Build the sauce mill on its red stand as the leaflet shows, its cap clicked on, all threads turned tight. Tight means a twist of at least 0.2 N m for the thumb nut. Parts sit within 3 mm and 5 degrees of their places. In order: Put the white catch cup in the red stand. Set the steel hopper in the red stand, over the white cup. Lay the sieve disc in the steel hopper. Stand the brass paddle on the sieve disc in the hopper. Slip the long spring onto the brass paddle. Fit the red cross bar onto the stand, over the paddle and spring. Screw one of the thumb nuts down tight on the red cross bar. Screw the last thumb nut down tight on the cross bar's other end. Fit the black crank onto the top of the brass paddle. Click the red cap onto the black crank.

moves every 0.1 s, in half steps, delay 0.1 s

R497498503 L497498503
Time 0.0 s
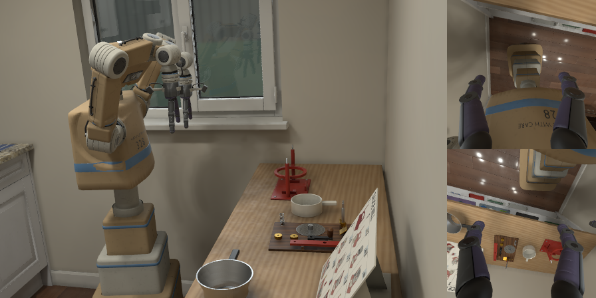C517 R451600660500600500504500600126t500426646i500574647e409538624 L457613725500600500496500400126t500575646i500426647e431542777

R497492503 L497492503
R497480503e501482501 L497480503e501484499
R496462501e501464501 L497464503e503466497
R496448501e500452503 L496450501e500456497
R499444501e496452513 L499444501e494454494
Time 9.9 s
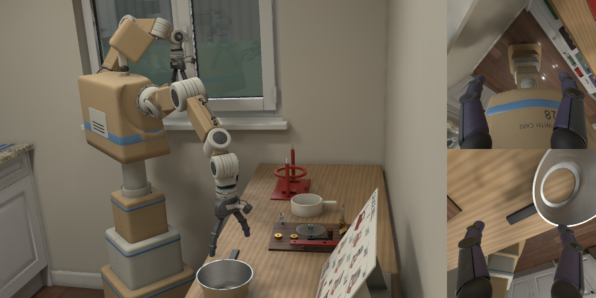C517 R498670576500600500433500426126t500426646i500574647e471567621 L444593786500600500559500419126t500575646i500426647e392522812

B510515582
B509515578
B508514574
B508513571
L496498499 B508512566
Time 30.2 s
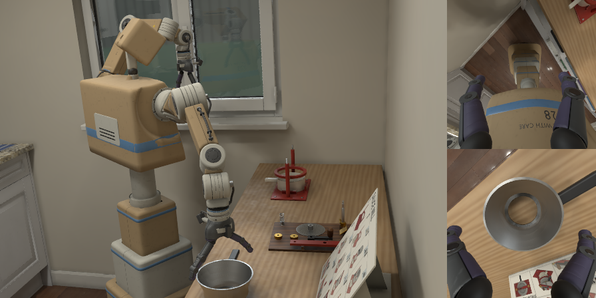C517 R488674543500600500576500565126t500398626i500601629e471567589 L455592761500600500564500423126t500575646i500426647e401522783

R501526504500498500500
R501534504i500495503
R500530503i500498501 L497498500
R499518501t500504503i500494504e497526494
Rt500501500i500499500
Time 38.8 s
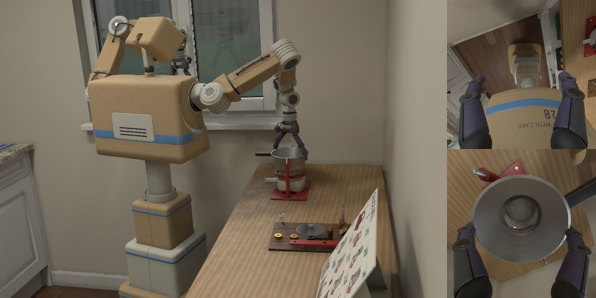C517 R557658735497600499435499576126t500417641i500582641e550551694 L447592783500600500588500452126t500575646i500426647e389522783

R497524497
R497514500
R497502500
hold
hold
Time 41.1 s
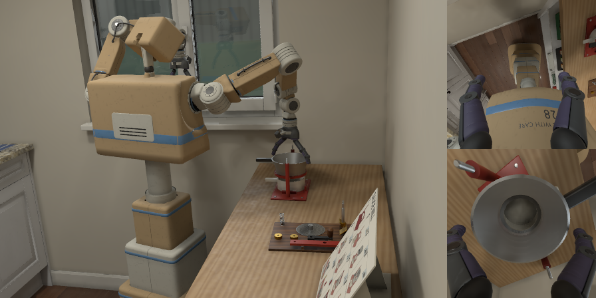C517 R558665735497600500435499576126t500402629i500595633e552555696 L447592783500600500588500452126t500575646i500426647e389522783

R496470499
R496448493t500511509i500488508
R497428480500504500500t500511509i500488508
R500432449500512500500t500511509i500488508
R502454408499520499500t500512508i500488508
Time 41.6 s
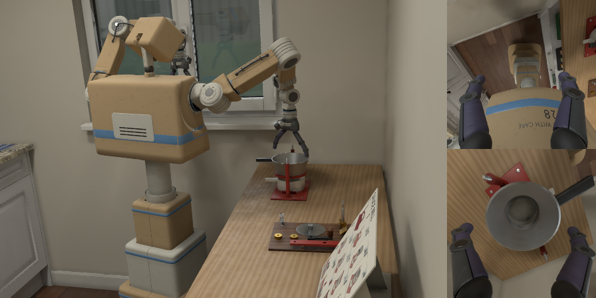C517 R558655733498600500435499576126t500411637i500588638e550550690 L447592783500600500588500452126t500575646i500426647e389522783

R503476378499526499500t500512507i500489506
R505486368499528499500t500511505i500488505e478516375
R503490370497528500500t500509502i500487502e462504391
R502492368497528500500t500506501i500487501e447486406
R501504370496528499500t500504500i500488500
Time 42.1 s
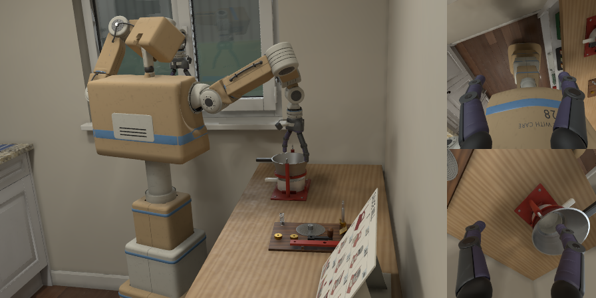C517 R559648702498600501455498590123t500429646i500568647e544551659 L447592782500600500588500452126t500575646i500426647e389522783

R502522374496528499500t500505500i500489500
R503544381499526499500t500510500i500489500
R505562388499524499500t500510500i500488500
R503570393499522499500t500509500i500488500
R502572394499522499500t500508500i500488500
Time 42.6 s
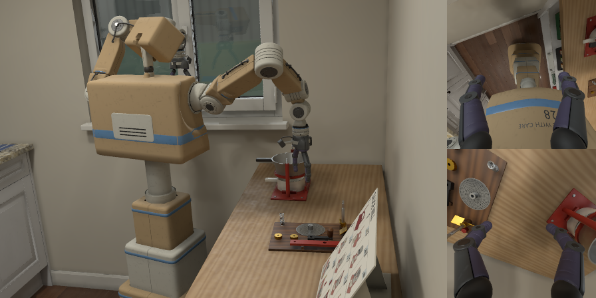C517 R560659670499600501478499597093t500441646i500550647e532549643 L447592782500600500588500452126t500575646i500426647e389522783

R502572394499524499500t500508500i500488500
R500570395499524499500t500508500i500488500
R499566402499520499500t500509500i500488500
R500560412497518497500t500509500i500488500
R500548429499516499500t500509500i500489500
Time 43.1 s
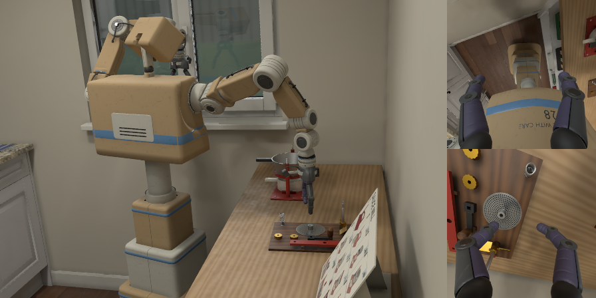C517 R562678644499600501497499600063t500453646i500533647e533558638 L447592782500600500588500452126t500575646i500426647e389522783

R499536450499512499500t500509500i500495500
R497522472t500511500i500496500
R497508489t500512500
Rt500512500
Rt500506498i500489497
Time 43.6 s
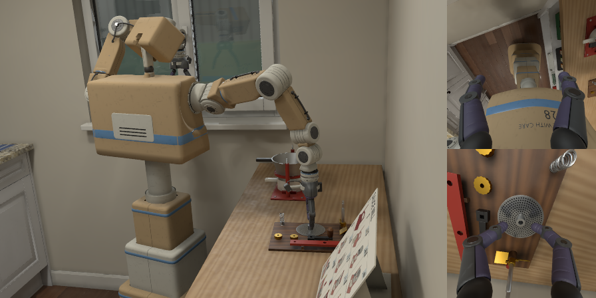C517 R562686635500600500504500600039t500469646i500525647e535565637 L447592782500600500588500452126t500575646i500426647e389522783

Rt500504500i500499500
R496502499i500501500
R496512499
R497518497
R499520499
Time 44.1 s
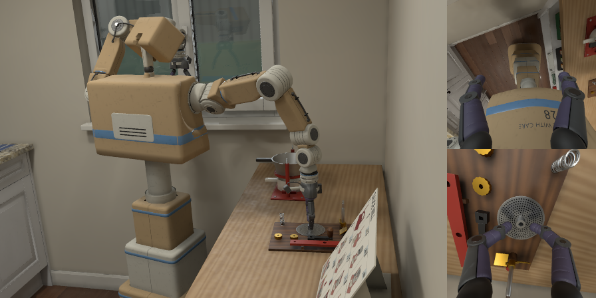C517 R562688634500600500504500600031t500475646i500523646e535566637 L447592782500600500588500452126t500575646i500426647e389522783

R497516500
hold
hold
hold
Rt500506500i500496500
hold
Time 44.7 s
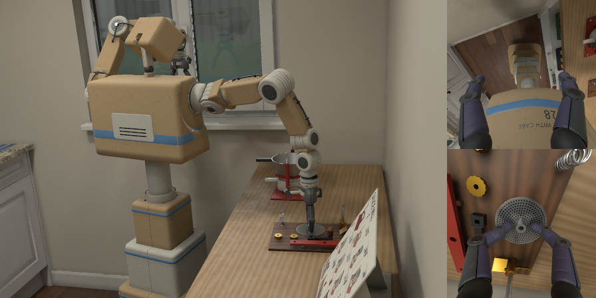C517 R562691634500600500504500600031t500475646i500523646e537569638 L447592782500600500588500452126t500575646i500426647e389522783

Rt500506500i500496500
Rt500506500i500495500
Rt500505500
Rt500506500i500496500
Rt500499500i500495500
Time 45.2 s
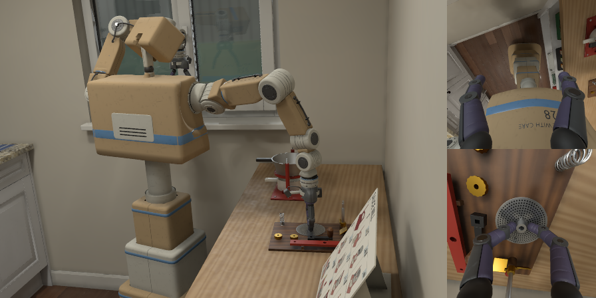C517 R562691634500600500504500600017t500484646i500517646e537569638 L447592782500600500588500452126t500575646i500426647e389522783

Rt500502499i500499499
Rt500510496i500487495
Rt500519492i500477489
Rt500522489i500470484
hold
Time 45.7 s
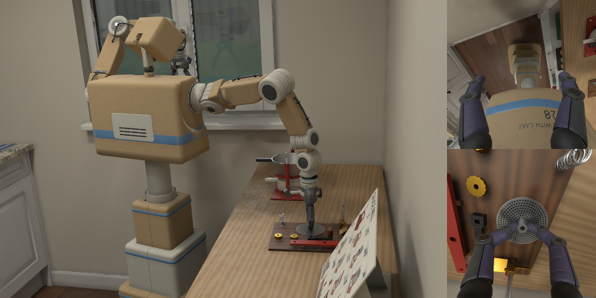C517 R562691634500600500504500600011t500488646i500515646e537569638 L447592782500600500588500452126t500575646i500426647e389522783

R497488500i500470484
R497470500
R496454516500502500500
R496444544500504500500
R494440571500504500500
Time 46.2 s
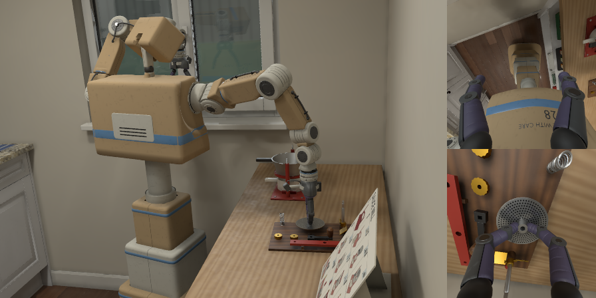C517 R562684637500600500505500600010t500488645i500515646e535565637 L447592782500600500588500452126t500575646i500426647e389522783

R494438590500506500500
R493434603501506501500
R493434603501506501500
R493432606500506500500
R492432609500506500500
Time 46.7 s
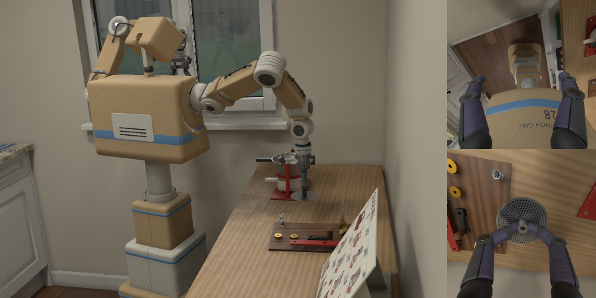C517 R561670659500600500509500600010t500488645i500515646e532555639 L447593783500600500588500452126t500575646i500426647e389522783

R492432609501506501500
R494432607501506501500
R492434609503506500500
R492438615503506500500
R494454613501506501500e552516567
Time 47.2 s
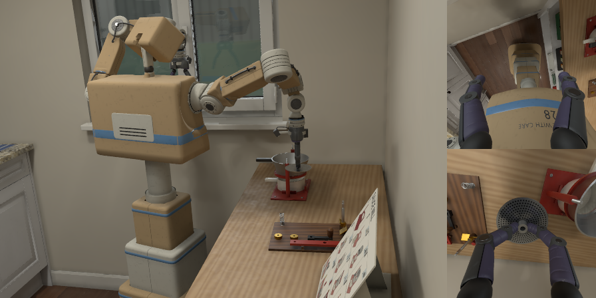C517 R559651690500600499516500599010t500488645i500515646e538554646 L447592782500600500588500452126t500575646i500426647e389522783

R494476613500506500500e555514584
R492492612501508499500e543496598
R494498613503508500500e525472610
R491502616503506500500
R490512606503504500500
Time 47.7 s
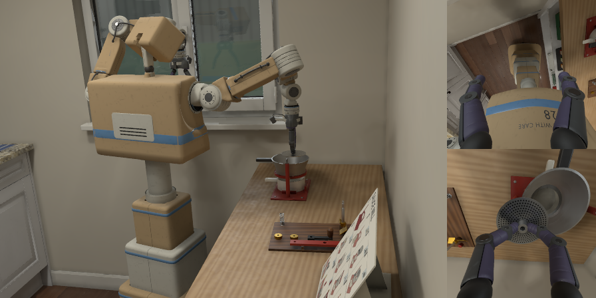C517 R559648716500600498522502598010t500488645i500515646e549553670 L447592783500600500588500452126t500575646i500426647e389522783

R493522586
R497532551506502500500
R498532524
R499518507
hold
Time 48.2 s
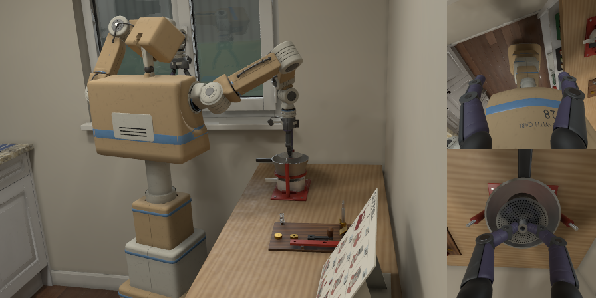C517 R558655735500600499525501597010t500488645i500515646e551553690 L447592783500600500588500452126t500575646i500426647e389522782

hold
hold
R499512499503500497500
R499532496506500497500
R497550494
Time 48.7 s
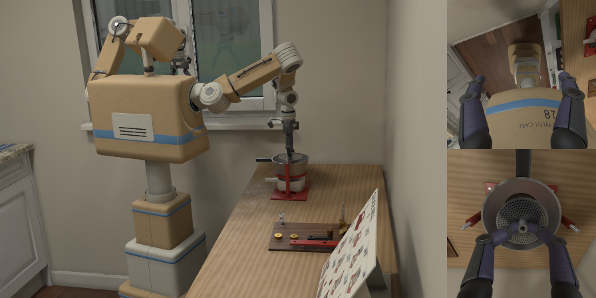C517 R558658735501600501525499597010t500488645i500515646e552554690 L447592783500600500588500452126t500575646i500426647e389522783

R497560497
R497558500501500499500
R496546499
R496532499
R496524499
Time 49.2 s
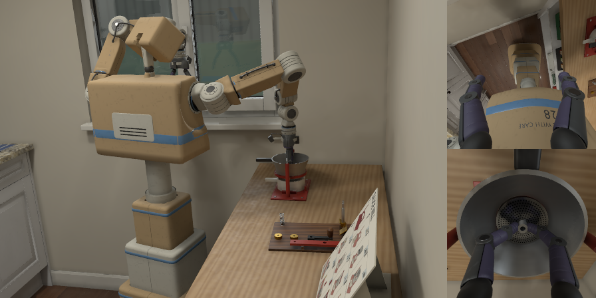C517 R558672735501600502525497597010t500488645i500515646e555562694 L447592783500600500588500452126t500575646i500426647e389522783

hold
R499500499
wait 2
Rt500514494i500476489
R496498499t500505498i500491497
Rt500499500i500501500
Rt500497500i500503500
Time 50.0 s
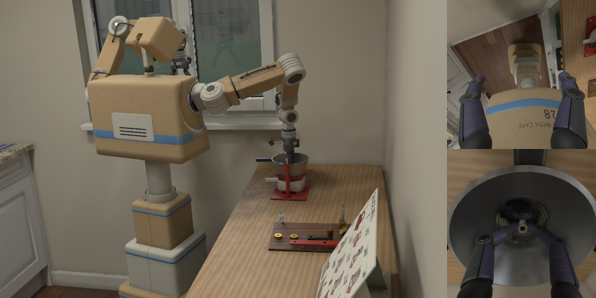C517 R558676735501600503525497597011t500488646i500515646e555564695 L447592782500600500588500452126t500575646i500426647e389522783

Rt500495500i500505500
Rt500492500i500506500
Rt500493500
Rt500493500i500501500
R499492499
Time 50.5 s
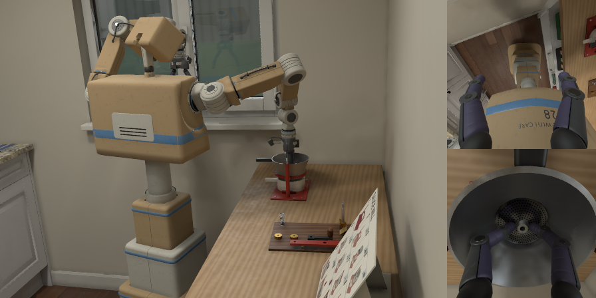C517 R558676735501600503525497597025t500480645i500522646e555564695 L447592782500600500588500452126t500575646i500426647e389522783

R499478499
R497458497t500503500i500497500
R500434486t500505499i500493498
R506418469t500503500i500498500
R516422439t500504499i500492498
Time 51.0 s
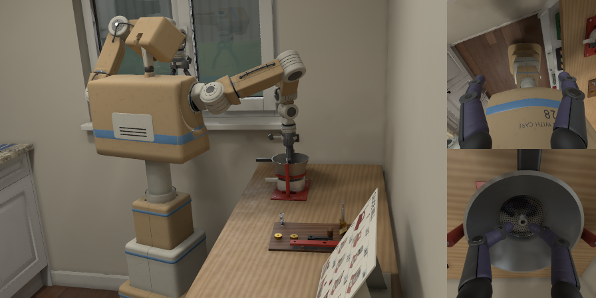C517 R558668733502600503525497597024t500479645i500519646e554560690 L447592783500600500588500452126t500575646i500426647e389522783

R524436414497498500500t500511497i500483494
R527464397t500501500i500498500
R529490393t500497502i500507503e483530401
R530504388e473512416
R530506383496498499500i500507502e463480435
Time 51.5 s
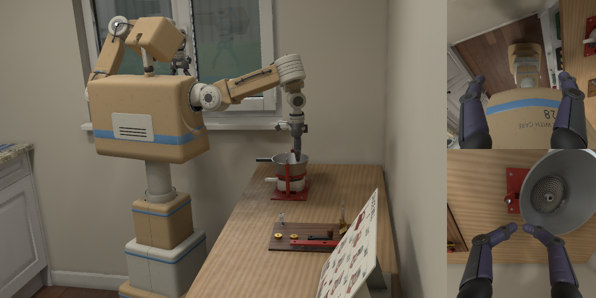C517 R564655712501600503524496597012t500483645i500512645e551561663 L447592782500600500588500452126t500575646i500426647e389522783

R530504377
R533504374
R534504376497500500500
R534506373
R534504373
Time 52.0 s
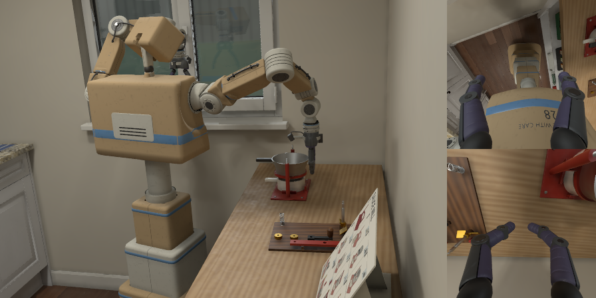C517 R573658681501600502523498597022t500480646i500519647e540554649 L447592782500600500588500452126t500575646i500426647e389522783

R534504376497498500500
R533504377
R533504377
R530504388
R527504400
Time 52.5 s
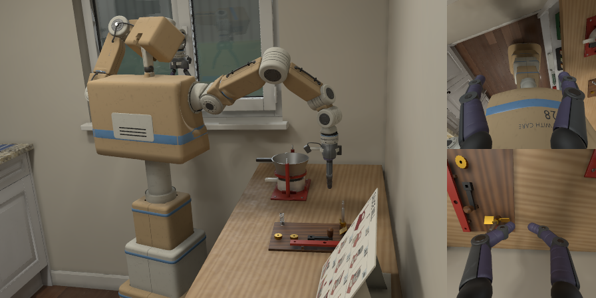C517 R583660648500600501522499598022t500480646i500519647e537554645 L447592782500600500588500452126t500575646i500426647e389522783

R520504421
R513506445497498500500
R507504468
R501500487499500499500
R497498497
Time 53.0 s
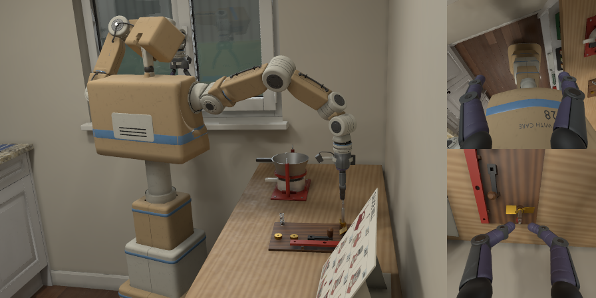C517 R588662630499600500521500598022t500480646i500519647e540560645 L447592782500600500588500452126t500575646i500426647e389522783

hold
hold
hold
R497510500500504500500t500493500i500507500
R497526500500508500500t500487500i500513500
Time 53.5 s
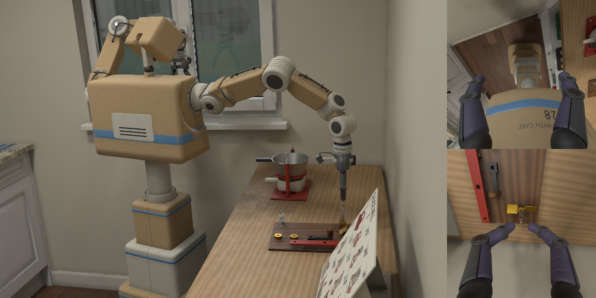C517 R589662629500600500521500598022t500480646i500519647e540560644 L447592782500600500588500452126t500575646i500426647e389522783

R497544500500512500500
R497554500500514500500
R497560500499516499500
R496560499499516499500
R497552500501514499500
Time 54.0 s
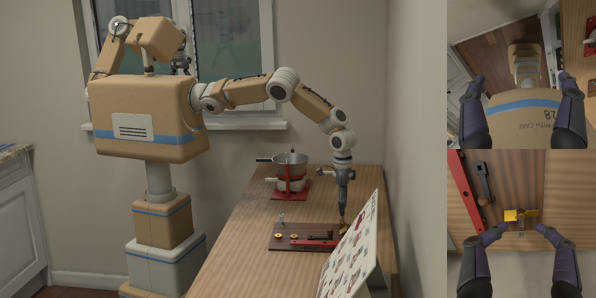C517 R588676629500600500533500594047t500468646i500532647e543569644 L447592782500600500588500452126t500575646i500426647e389522783

R497538500501510499500
R497520500499506499500
R496508499499496499500
R496522499500466500500
R496534499500444500500
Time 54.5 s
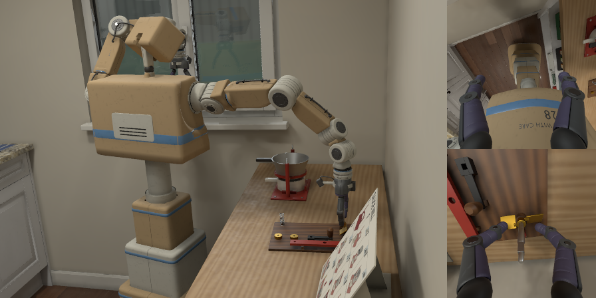C517 R588684629500600500538500593047t500468646i500532647e544576645 L447592782500600500588500452126t500575646i500426647e388522783

R497506500500486500500
R499476501500540500500
R500472500500544500500
R497486500500512500500
R494516500500468500500
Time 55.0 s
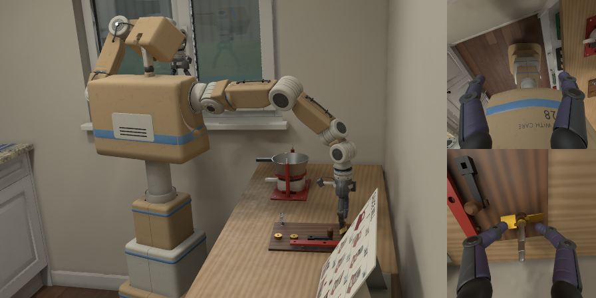C517 R589684629500600500539500592048t500467646i500532647e545576645 L447592782499600500588500452126t500575646i500426647e389522783

R496534499500444500500
R497506500500486500500
R497474503501538499500
R500472500501544499500
R497486500500514500500
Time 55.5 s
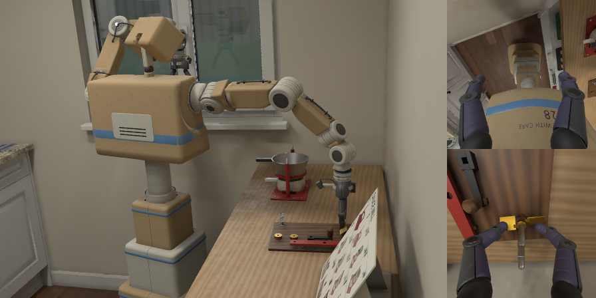C517 R589684629500600500535500593048t500467646i500532647e545577645 L447593782499600500588500452126t500575646i500426647e389522783

R496516501500468500500
R497532500499444499500
R497506500500486500500
R497472500500540500500
R499472499500542500500
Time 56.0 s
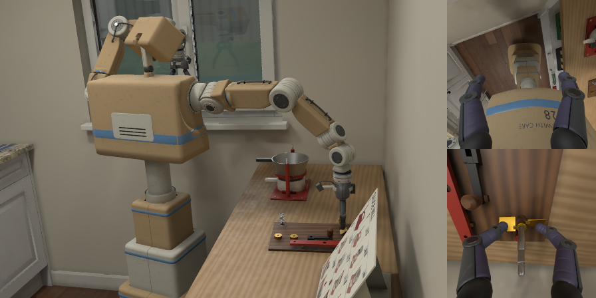C517 R588687629500600500521500598048t500468646i500532646e546578646 L446593783500600500588500452126t500575646i500426647e389522783

R496488499500512500500
R496518501500468500500
R497532500500444500500
R497504500501488499500
R497470500501540499500
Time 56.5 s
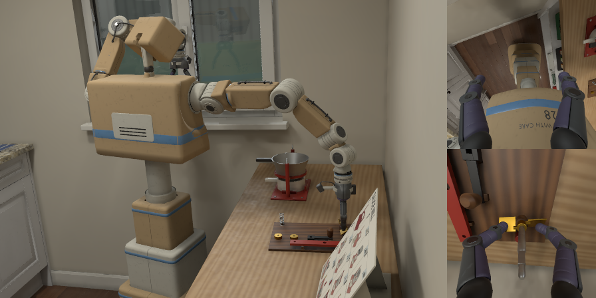C517 R588687628500600500517500599048t500468646i500533646e546579646 L447592783500600500588500452126t500575646i500426647e389522783

R499470499500544500500
R497488500500512500500
R497518500499468499500
R497534500499444499500
R497506500500486500500
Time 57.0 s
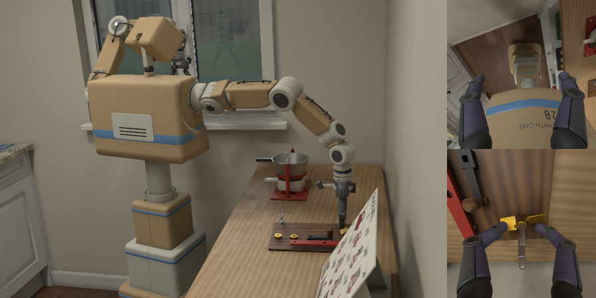C517 R588687629500600500523500597048t500467646i500532647e545577646 L447592782500600500588500452126t500575646i500426647e389522783

R497468500500542500500
R496462499500546500500
hold
R497494500500504500500
hold
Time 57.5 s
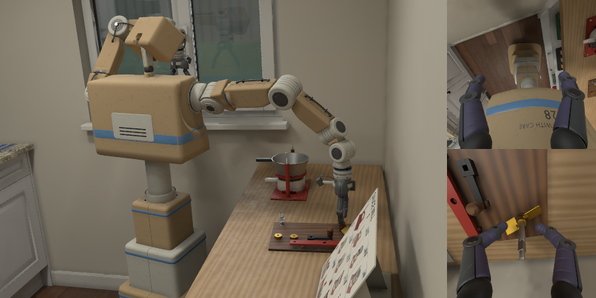C517 R588683629500600500539500592048t500467646i500532647e545576645 L447592782500600500588500452126t500575646i500426647e388522783

R497498500
hold
R496500499501494499500
R494520500501470499500
R496534501500452500500
